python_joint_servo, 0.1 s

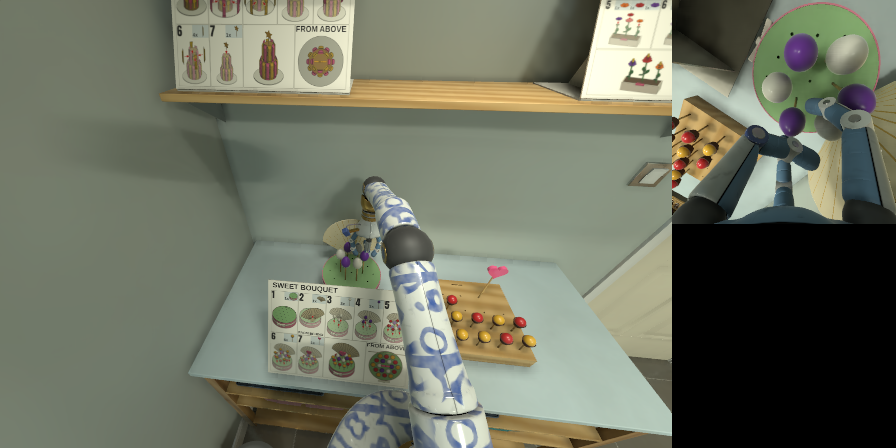R joints -13 60 -4 46 7 86 4, 624 131 991, -22 3 -98, 97 9 -21, 51, tips 0 28 102, 31 18 148, -31 18 148. Torso joints 594. Base. Camera 25 162 1629, 76 10 -64, 12 -99 0
arm.servo_j([-0.226, 1.045, -0.072, 0.811, 0.130, 1.497, 0.076])
arm.gripper.move(0.051)
arm.move_thumb(0.000, 0.028, 0.102)
arm.move_index(0.031, 0.018, 0.148)
arm.move_middle(-0.031, 0.018, 0.148)
torso.move(0.594)
base.move(0.000, 0.000, 0.000)

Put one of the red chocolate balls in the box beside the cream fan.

arm.gripper.move(0.048)
arm.move_index(0.029, 0.017, 0.146)
arm.move_middle(-0.029, 0.017, 0.146)
